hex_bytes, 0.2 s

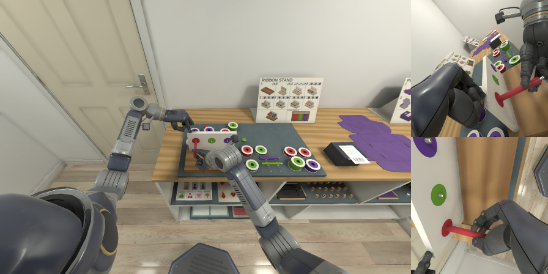R -43 504 400, -74 22 64, 28 96 -1, 6, tips 12 34 124, 25 54 125, 6 55 124, -9 41 58, -21 40 53. L -78 445 483, 44 90 5, -89 44 -8, 0, tips 21 -44 80, 17 -51 125, 6 -44 74, -10 -40 66, -22 -39 60. Base. Head 14 45. Camera 630, 0 71 70, 100 0 0

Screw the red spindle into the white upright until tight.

7F980B80899480D93CFFF8008008008008008008008008007F480A7FB7FC80B7E9800800800800800800FFF800800800800800800800800800800800800800800800800800800800800
